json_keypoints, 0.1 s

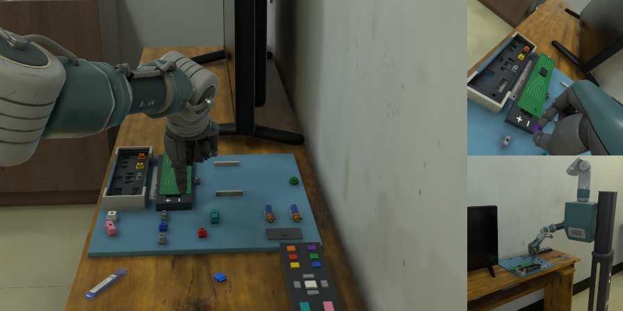R 462 -105 65, 2 6 -100, 31 95 6, 0, tips 15 34 124, 16 56 126, 6 44 68, -10 41 61, -22 41 55. Base. Camera 253 -1047 516, 27 88 -39, 95 -30 -1
{"arm": {"points": [459.9, -112.1, 185.0, 458.7, -114.3, 64.6, 464.9, -95.0, 65.9], "thumb": [15.4, 34.5, 124.3], "index": [16.1, 55.7, 125.5], "middle": [6.4, 43.8, 68.3], "ring": [-9.7, 41.2, 60.7], "little": [-21.7, 40.5, 54.7]}, "base": [0.0, 0.0, 0.000]}

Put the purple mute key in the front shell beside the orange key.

{"arm": {"points": [449.3, -66.2, 189.5, 447.9, -68.3, 69.1, 454.1, -49.3, 70.4], "thumb": [15.6, 37.0, 123.9], "index": [16.1, 54.7, 125.5], "middle": [6.4, 43.8, 70.3], "ring": [-9.7, 41.3, 62.1], "little": [-21.5, 39.5, 56.2]}, "base": [-0.1, 0.1, 0.000]}
